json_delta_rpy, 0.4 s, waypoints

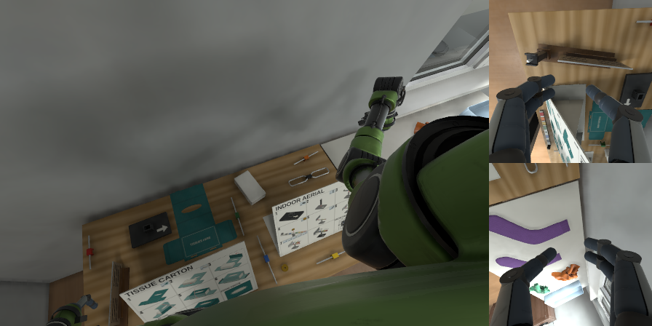R 460 -745 1088, 27 -32 -91, 94 -11 32, 42, tips 0 -30 145, 12 29 147, -12 29 147. L 203 442 981, 2 0 -100, 99 -13 2, 46, tips 0 32 145, 12 -31 146, -12 -31 147. Base. Camera 95 -27 1829, 47 -18 -87, -36 -93 0

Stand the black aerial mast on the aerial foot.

{"right": {"position": {"x": 0.4, "y": 0.4, "z": 0.1}, "grip": 0.34, "thumb": {"thumb_x": 0.0, "thumb_y": -0.3, "thumb_z": 0.0}, "index": {"index_x": 0.0, "index_y": 0.1, "index_z": 0.2}, "middle": {"middle_x": 0.0, "middle_y": 0.1, "middle_z": 0.2}}, "left": {"position": {"x": -85.3, "y": 29.3, "z": -19.2}, "rotation": {"roll": -0.1, "pitch": 0.3, "yaw": -1.6}, "thumb": {"thumb_x": 0.0, "thumb_y": 0.3, "thumb_z": -0.3}, "index": {"index_x": 0.0, "index_y": -0.3, "index_z": 0.1}, "middle": {"middle_x": 0.0, "middle_y": 1.1, "middle_z": -0.7}}, "base": {"forward": 0.2, "left": -0.1, "turn_left": 0.0}}
